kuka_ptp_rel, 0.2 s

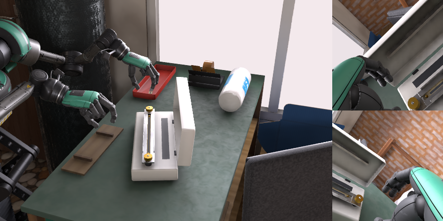R joints 102 56 -87 133 33 -77 81, 521 -110 217, 45 2 -90, 89 4 45, 45, tips 15 17 124, 24 77 126, 6 77 126, -10 40 66, -22 40 60. L joints 52 41 -27 112 33 -88 33, 586 216 178, 19 2 -98, -98 2 -19, 45, tips 15 -17 124, 24 -77 126, 6 -77 125, -10 -40 66, -21 -39 60. Torso joints 221. Base. Camera 854 -1092 847, -12 85 -50, 99 14 -1

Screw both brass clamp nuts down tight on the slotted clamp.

R: PTP_REL {A1 0.08, A2 1.40, A3 0.21, A4 1.45, A5 -0.27, A6 1.33, A7 -1.48}
L: PTP_REL {A1 0.70, A2 -1.51, A3 -1.56, A4 1.49, A5 -6.59, A6 -4.30, A7 7.33}
